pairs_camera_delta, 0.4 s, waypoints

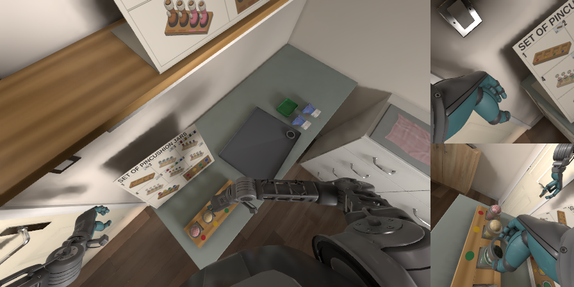R 24 291 693, 1 35 94, -91 39 -14, 50, tips 15 14 124, 23 79 125, 6 78 125, -10 43 56. L -449 305 592, -2 37 93, 58 76 -29, 29, tips 15 -25 124, 24 -69 125, 6 -69 126, -10 -40 66. Base. Head -19 69. Camera 872, 0 -36 -93

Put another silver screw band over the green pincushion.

R: position x=-3 y=+4 z=+9 rotation rx=+2.7 ry=+4.7 rz=-1.9 grip=-14 thumb thumb_x=+1 thumb_y=+15 thumb_z=-2 index index_x=-1 index_y=-8 index_z=-1 middle middle_x=+0 middle_y=-8 middle_z=-2 ring ring_x=+0 ring_y=+0 ring_z=+0 | L: position x=+0 y=+0 z=+0 grip=+1 thumb thumb_x=+0 thumb_y=+0 thumb_z=+0 index index_x=+0 index_y=+0 index_z=+1 middle middle_x=+0 middle_y=+0 middle_z=+0 ring ring_x=+0 ring_y=+0 ring_z=+0 | base forward=+0 left=+0 turn_left=+0.0 | head pan=+0.1 tilt=+0.0
